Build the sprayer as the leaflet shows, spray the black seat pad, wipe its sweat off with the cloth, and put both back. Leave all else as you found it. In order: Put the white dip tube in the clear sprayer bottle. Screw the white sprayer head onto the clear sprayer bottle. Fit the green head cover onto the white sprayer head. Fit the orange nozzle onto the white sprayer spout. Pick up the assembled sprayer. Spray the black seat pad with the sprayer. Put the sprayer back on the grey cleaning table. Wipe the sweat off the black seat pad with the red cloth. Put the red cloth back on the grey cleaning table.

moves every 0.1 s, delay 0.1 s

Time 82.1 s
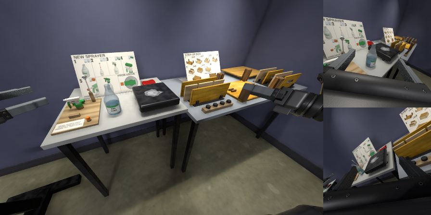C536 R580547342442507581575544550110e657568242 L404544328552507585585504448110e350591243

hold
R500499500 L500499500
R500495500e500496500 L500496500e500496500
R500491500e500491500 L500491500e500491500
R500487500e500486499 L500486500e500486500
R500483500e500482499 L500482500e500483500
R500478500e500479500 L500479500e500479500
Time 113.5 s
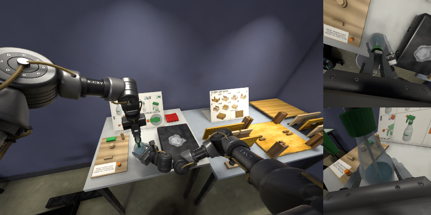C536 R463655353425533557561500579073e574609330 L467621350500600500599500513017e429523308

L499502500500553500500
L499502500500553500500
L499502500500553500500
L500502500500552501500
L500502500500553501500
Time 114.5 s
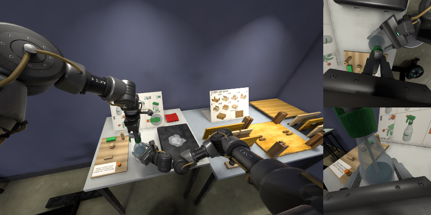C536 R463655353425533557561500579073e574609330 L467622350500600500502500400017e437515305

hold
L499501500500500500529
L499499500500499501500
L499494500500492501500e494502501
L499487500500483500500e487502501
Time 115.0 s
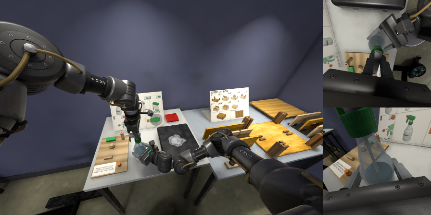C536 R464655353425533557560500580073e574609330 L467621350500600500503500400025e436515304

L500485500500470500500e480509504
L499487500500459500500e482512505
L500493500499449500500
L500497500499443500500
L501499500500440501500
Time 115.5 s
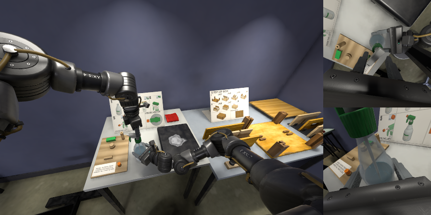C536 R464655353425533557561500580073e574608330 L467615350500600499566499425046e428521307

L500500500500439501500
L500500500500440500500
L500500500500440500500e495508503
L500501499500439501500
L500500499500439501500e499508503
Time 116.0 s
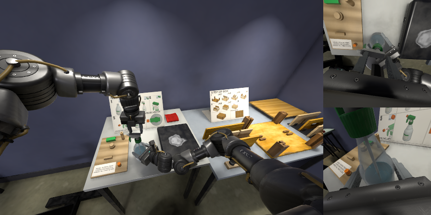C536 R464655353425533557560500580073e574608330 L467615350501600500599500513046e425526308

L500502499500439500500e499506502
L500504500500441500500e500503501
L500510500500446500500e500506502
L500514500500452500500e498513504
L500514500500463500500e498514504
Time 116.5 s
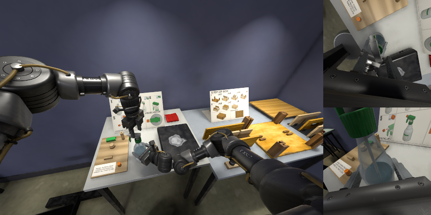C536 R464655353425533557561500580073e574608330 L467617350500600500537500593046e424529310

L500510500500475500487e499507502
L500504500500487500500
L500501499
hold
L500500500500501500467
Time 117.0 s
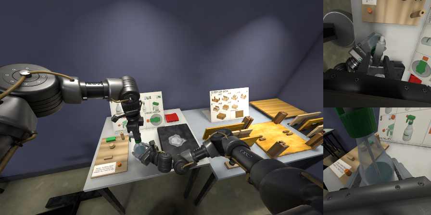C536 R464655353425533557561500580073e574608330 L467622350500600500498500600033e424533311

hold
hold
hold
hold
hold
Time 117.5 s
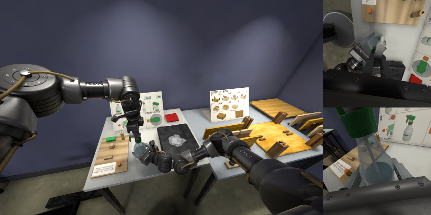C536 R464655353425533557561500580073e574608330 L467622350500600500498500600017e424533311

L500500500500507500500
L500501500500520500500
L500502500500534500500
L500503500500545500500
L500503500500551500500
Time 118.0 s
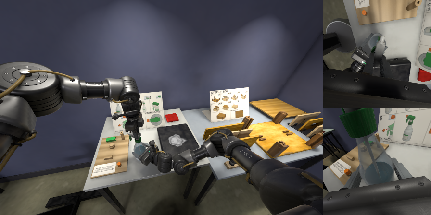C536 R464655353425533557561500579073e574609330 L467622350500600500532500595017e425531310

L500503500500552500500
L500503500500552500500
L500502500500553500500
L500502500500553500500
L499502499500554500500
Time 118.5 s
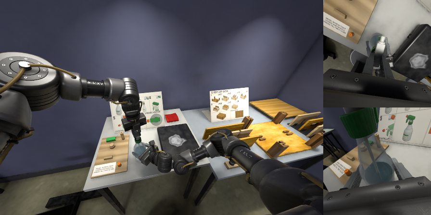C536 R464655353425533557561500579073e574609330 L467622350500600500595500531017e428525309

L499502499500551500500
L499503500500541500500
L499502500499532500500
L499502500500528500500
L499502500500527500500
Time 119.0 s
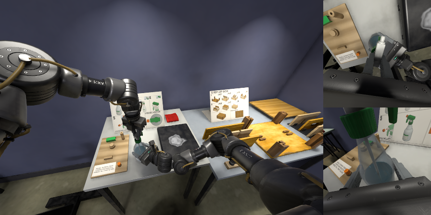C536 R463655353425533557561500579073e574609330 L467622350500600500590500457017e431521307

L499502500500526500500
L500502500500526500500
L499502500500527501500
L499502500500527501500
L499502500500528500500
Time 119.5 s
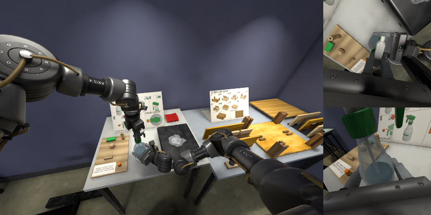C536 R464655353426533558562500579074e573609329 L467622350500600500561500421017e433519306

R500500500500498500500 L500500500500494500500
hold
hold
R500500500
hold
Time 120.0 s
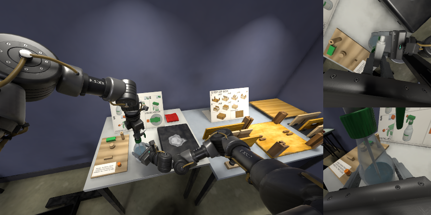C536 R463655353425533557560500580075e574608330 L467622350501600500562499422017e432519306

L499500500500500500500
L499500501500504500500
L500500501500506500500
L500501500
hold
